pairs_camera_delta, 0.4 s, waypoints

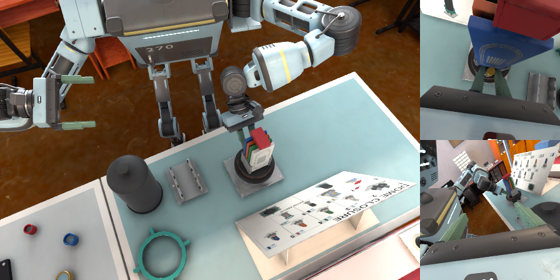R -300 -95 747, 97 -6 25, 11 97 -19, 104. L 121 12 926, 27 84 48, -91 39 -15, 22. Base. Camera 951, -5 -46 -88

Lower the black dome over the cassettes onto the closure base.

R: position x=+3 y=+4 z=-3 rotation rx=-13.1 ry=-3.0 rz=+0.1 grip=-34 | L: position x=-3 y=-7 z=-2 grip=+61
